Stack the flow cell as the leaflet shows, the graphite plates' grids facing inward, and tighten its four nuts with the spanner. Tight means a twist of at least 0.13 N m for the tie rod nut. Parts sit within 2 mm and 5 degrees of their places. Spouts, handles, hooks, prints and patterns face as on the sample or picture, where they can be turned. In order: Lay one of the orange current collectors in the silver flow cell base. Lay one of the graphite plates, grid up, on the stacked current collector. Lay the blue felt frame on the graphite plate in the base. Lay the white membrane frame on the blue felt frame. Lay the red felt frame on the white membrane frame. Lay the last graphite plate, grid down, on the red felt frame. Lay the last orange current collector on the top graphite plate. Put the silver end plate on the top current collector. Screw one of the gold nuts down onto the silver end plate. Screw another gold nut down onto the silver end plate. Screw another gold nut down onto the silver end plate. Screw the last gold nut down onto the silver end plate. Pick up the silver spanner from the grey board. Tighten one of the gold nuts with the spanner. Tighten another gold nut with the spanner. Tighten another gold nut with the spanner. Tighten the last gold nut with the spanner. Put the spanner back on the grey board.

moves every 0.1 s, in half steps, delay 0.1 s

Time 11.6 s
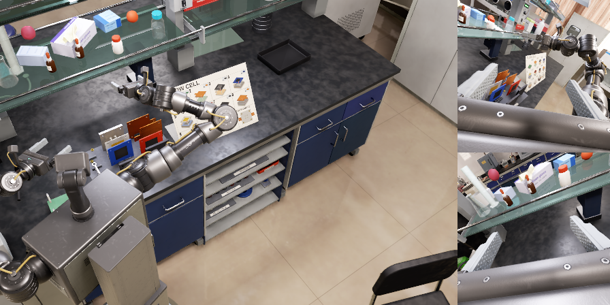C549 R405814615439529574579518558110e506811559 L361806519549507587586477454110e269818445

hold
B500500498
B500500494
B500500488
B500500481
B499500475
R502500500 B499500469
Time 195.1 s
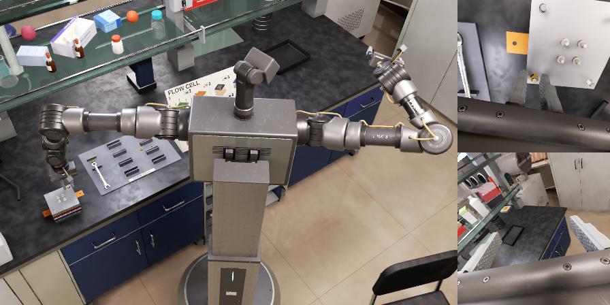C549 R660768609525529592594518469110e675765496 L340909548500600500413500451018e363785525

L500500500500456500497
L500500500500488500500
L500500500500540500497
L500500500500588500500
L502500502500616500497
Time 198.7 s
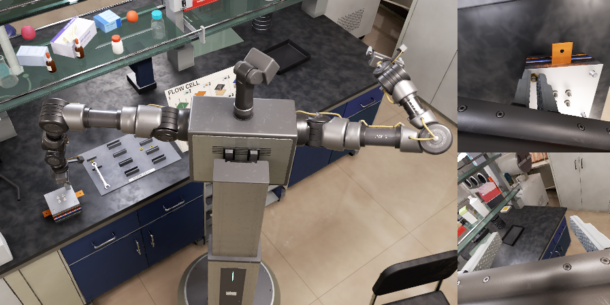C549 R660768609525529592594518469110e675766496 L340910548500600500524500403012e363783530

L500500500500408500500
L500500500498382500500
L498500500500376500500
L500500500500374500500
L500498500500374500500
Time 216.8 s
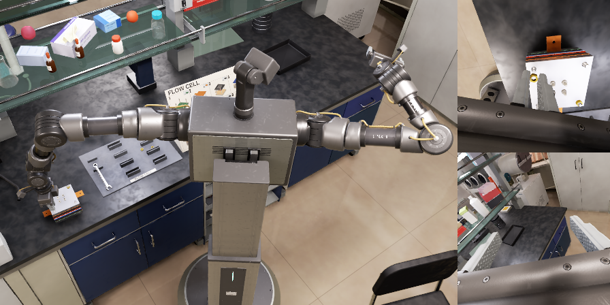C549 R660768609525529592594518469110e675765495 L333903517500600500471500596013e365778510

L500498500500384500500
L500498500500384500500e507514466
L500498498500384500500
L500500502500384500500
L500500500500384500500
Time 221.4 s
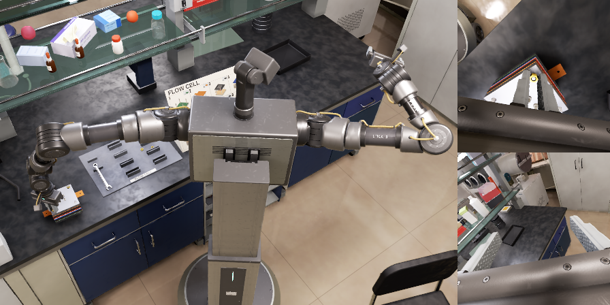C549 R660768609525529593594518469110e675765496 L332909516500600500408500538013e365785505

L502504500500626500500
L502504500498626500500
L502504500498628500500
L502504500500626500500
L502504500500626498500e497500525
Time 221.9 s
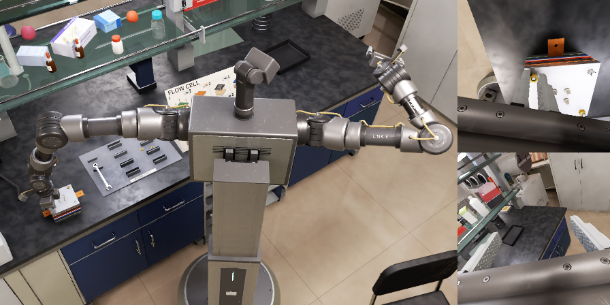C549 R661768609525529592594518469110e675765495 L332909517499600500487500599013e364783514

L502504500500624498500
L502504500500626500500
L502504500500624500500
L502504500500624500500
L502504500498624500500
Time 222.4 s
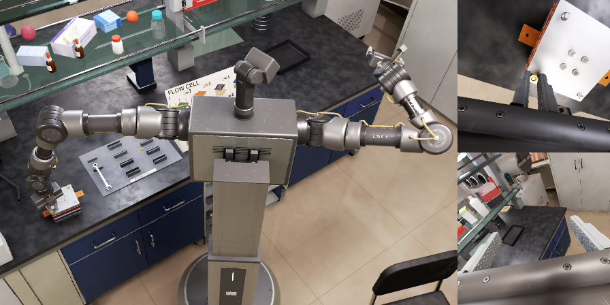C549 R661768609525529592594518469110e675765496 L332909517500600500580500560013e363782519

L502504500500626500500
L502504500500626500500
L502504500500626498500e500504508
L502504500498618498500
L502504500500578498500
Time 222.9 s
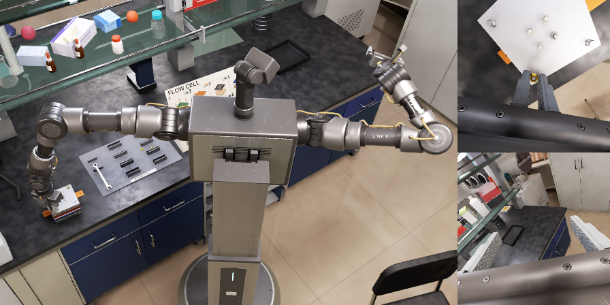C549 R660768609525529592594518469110e675765496 L332909517499600500592501461013e363783523

L502502500500534500500
hold
hold
L502502500500498498508
L502502500500490498500
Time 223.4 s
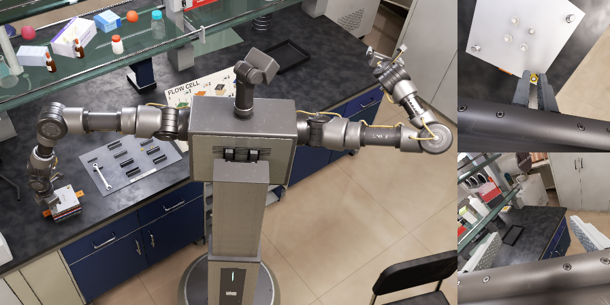C549 R660768609525529592594518469110e675765496 L332909517500600500573501432013e363783524

L502502500500454500500
L500502500500412500500
L498498500500386500500
L498498500500380500500
L500498500500380500500e501498484
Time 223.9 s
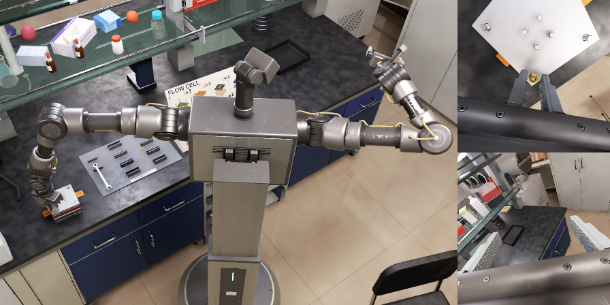C549 R660768609525529592594518469110e675765496 L333909517500600500596500472021e363783523

L500500500500380500500
L500500500500382500500
L500498498500380500500e502498479
L500498500500380500500
L500500502500380500500
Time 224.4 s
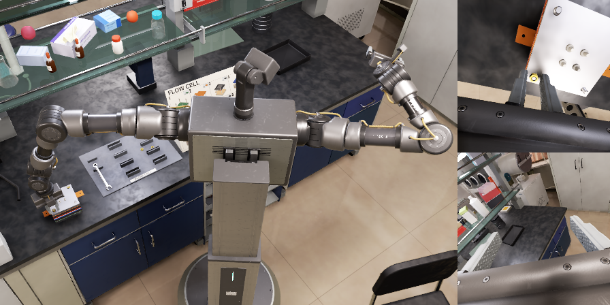C549 R660768609525529592594518469110e675765496 L332909516500600500575500566021e363782519

L500500500500380498500
L500500500500380500500e503504473
L500498500500380500500
L500500500500382500500
L500498498500382498500
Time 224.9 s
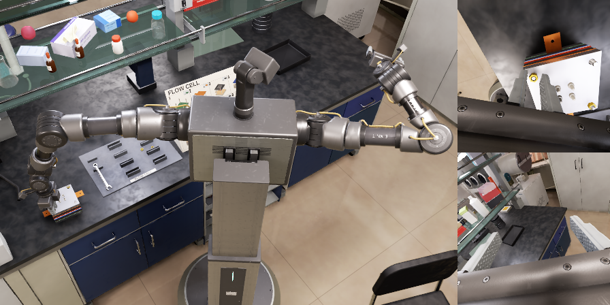C549 R660768609525529592594518469110e675765496 L333909517500600500484500599021e364783513

L500500500500382498500e507510464
L500498502500380500500
L500500500498382500500
L500498500498380500500
L498500500500380500500
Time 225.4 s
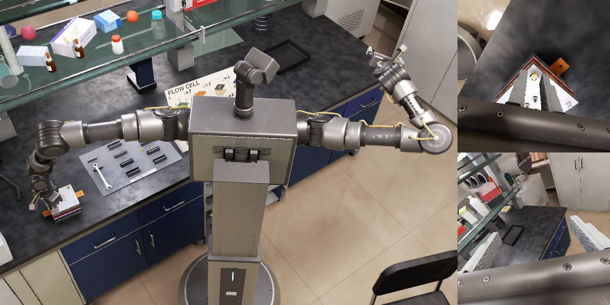C549 R660768609525529592594518469110e675765496 L333909517500600500409500541021e365785505

L500500500500382500500
L500500500500382500500
L500498500500382500500
L500498500500384500497
L500500500500404500500
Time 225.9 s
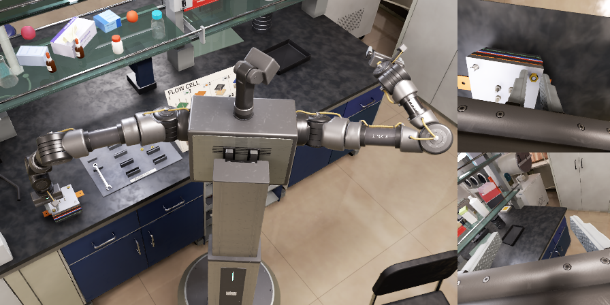C549 R660768609525529592594518469110e675765496 L332909517500600500417500445021e368790497

L500500500500426500496
L500500502500456500500
L500500500500488500497
L500500500500540500500e497496505
L500500500500586500497
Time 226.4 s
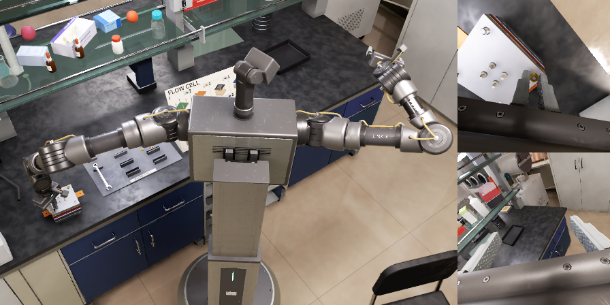C549 R660768609525529592594518469110e675765496 L333909517500600500457500410014e369794493

L500500500500614500500
L500500500500620500500
L500500500500620500500
L500500500500620500500
L500500500500620500500
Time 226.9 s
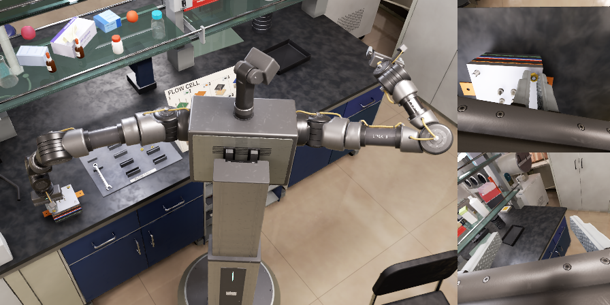C549 R660768609525529592594518469110e675765496 L332909517500600500404500473012e367789499

L500500500498620500500
L500500500498618500500
L500500500500618500500
L500500500500620500500
L500500500500618500500e495492527
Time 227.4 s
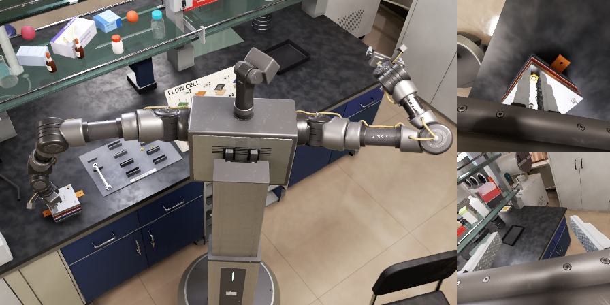C549 R660768609525529592594518469110e675765496 L333909517500600500426500567012e365784509

L500500500500620502500
L500500500500618500500
L500500500500620500500
L500500500500620500500
L500500500500620500500
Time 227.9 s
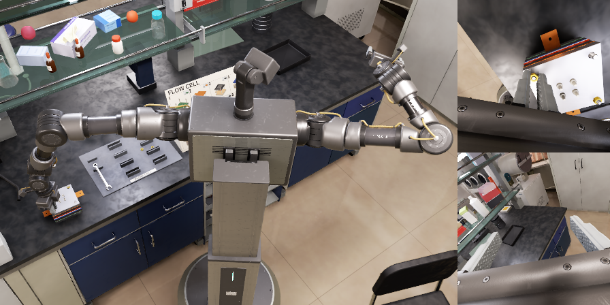C549 R660768609525529592594518469110e675765496 L333909517500600500516500599012e363782516

L500500500500620500500e498500513
L500500500500618500500
L500500500500620500500
L500500500500618500500
L500500500500620500500
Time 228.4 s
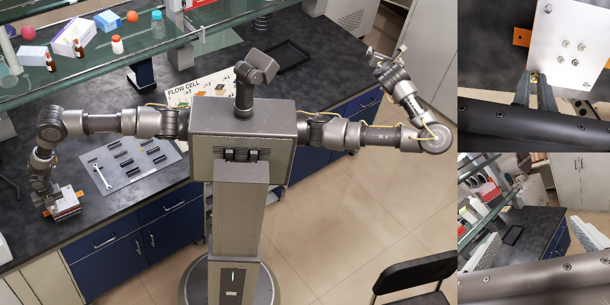C549 R660768609525529593594518469110e675765496 L332909517500600500592500539012e363782520

L502500500502618500500
L502500500502620500500
L502500500500620500500
L502502500500620500500
L502502500500620500500
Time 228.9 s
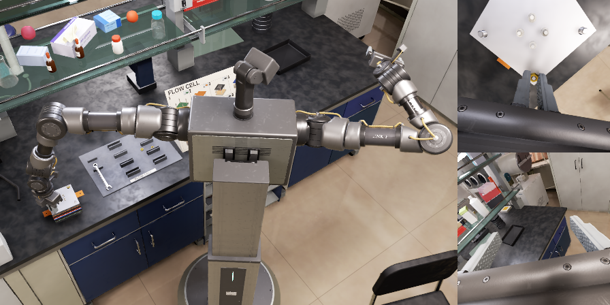C549 R660768609525529592594518469110e675765496 L332909517500600500583500444012e363782524

L502502500500612500500e500502500
L502502500500574500500
hold
L502500500500506498500
hold
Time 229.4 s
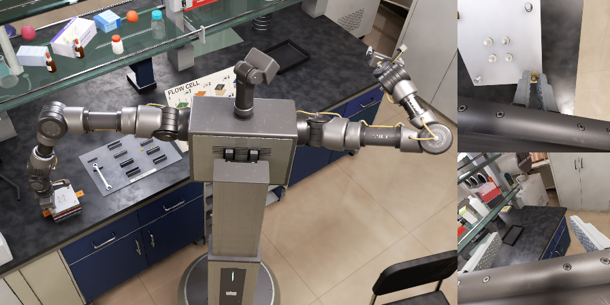C549 R660768609525529592594518469110e675765496 L332909517499600501524501403012e363783525

hold
hold
L502500500500498500509
L502500500500490500500
L502500500500452500500
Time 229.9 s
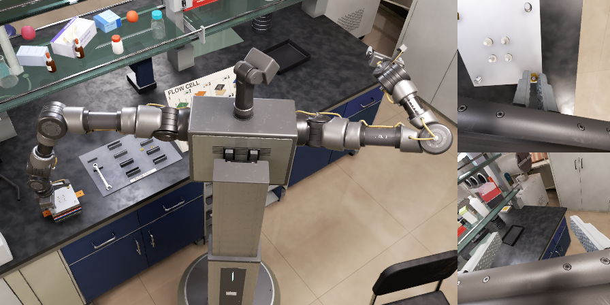C549 R660768609525529592594518469110e675765496 L332909517500600500524500403016e363783525

L500500500500408500500
L498500500500382500500
L498500500500376500500
L500500498500376500500
L500500500500376500500
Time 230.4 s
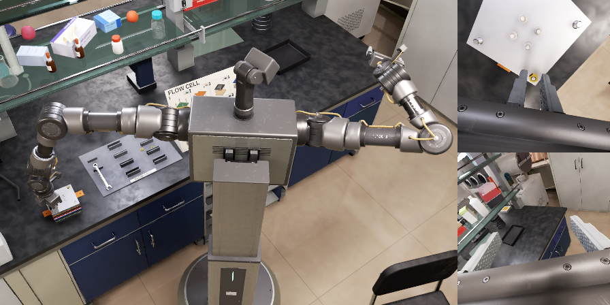C549 R660768609525529592594518469110e675765496 L332909517500600500587500450021e363783524

L500500500500374500500
L500498502500374500500e500500480
L500500500500376500500
L500500500500376500500
L500500498500376498500
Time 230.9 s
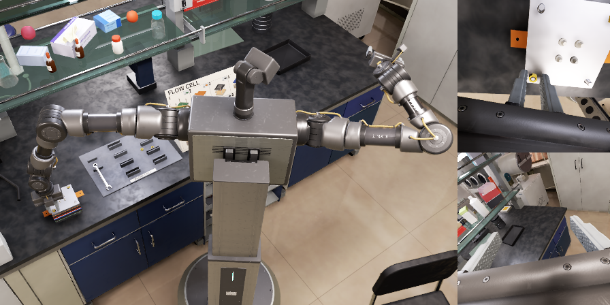C549 R660768609525529592594518469110e675765496 L333909517500600500587500550021e363782520

L500498500500374500500
L500500500500374500500e503502473
L500500500500376500500
L500500500500374500500
L500500500500376500500
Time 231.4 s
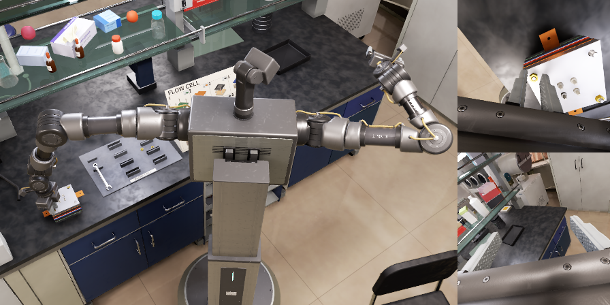C549 R660768609525529592594518469110e675765496 L333909517500600500500500600021e364783515

L500500500500376500500
L500500500500376500500e507510462
L500498500500374498500
L500498500500374498500
L500500500500374500500
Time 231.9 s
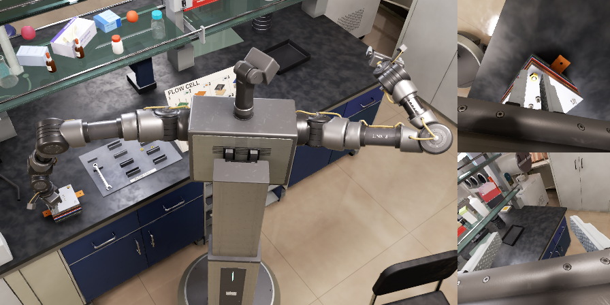C549 R660768609525529592594518469110e675765496 L333909517500600500413500550021e365785507

L500500500500376500500
L500500500500376500500
L500500500500380498497
L500500500500398500500
L500500500500424500496
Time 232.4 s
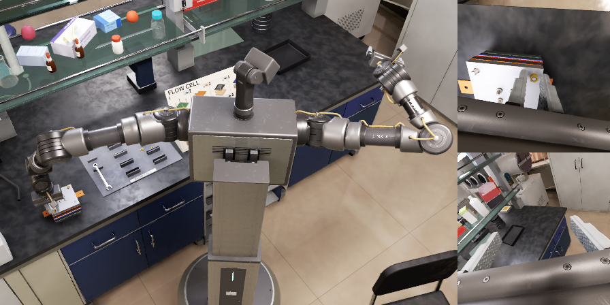C549 R660768609525529592594518469110e675765496 L333909517500600500413500451021e367789499

L500500500500458500497
L500500502500488500500
L500498500500540500497
L500500500500588500500
L500500500500616500497e490478531
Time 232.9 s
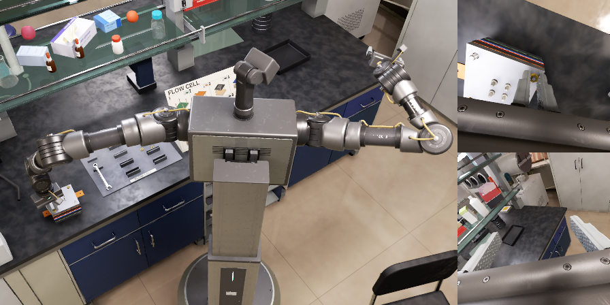C549 R660768609525529592594518469110e675765496 L333909516500600500418500443012e368791497

L500500500500620500500
L500500500500620500500
L500500500500622500496
L500500500500622500508
L500500500500622500500
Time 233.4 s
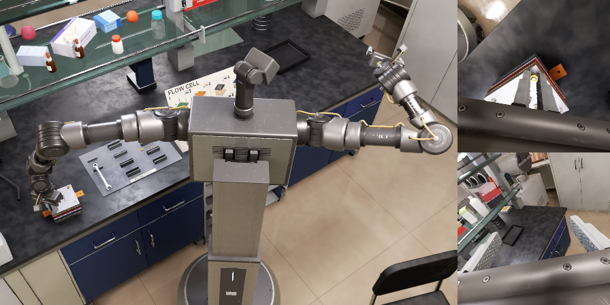C549 R660768609525529593594518469110e675765496 L332909517500600500408500539011e365786505

L500500500500620500500
L502500500500620502500e495494526
L502500500500620502500
L502500500500622500500
L502500500498622500500
